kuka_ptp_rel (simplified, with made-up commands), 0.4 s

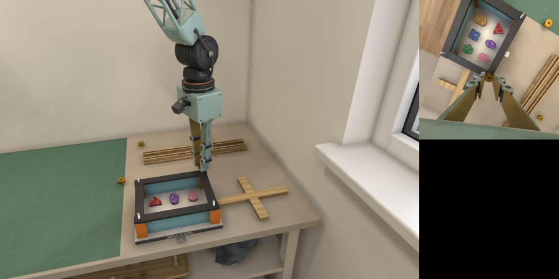R joints 5 44 104 0 32 -169, 798 -63 916, 0 0 -100, 28 96 0, 25. Torso joints 167. Base. Camera 263 -578 1404, 65 58 -48, 66 -75 -3

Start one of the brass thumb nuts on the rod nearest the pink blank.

PTP_REL {A1 0.03, A2 0.53, A3 0.04, A4 0.01, A5 -0.56, A6 -0.03}
GRIP(0.4)
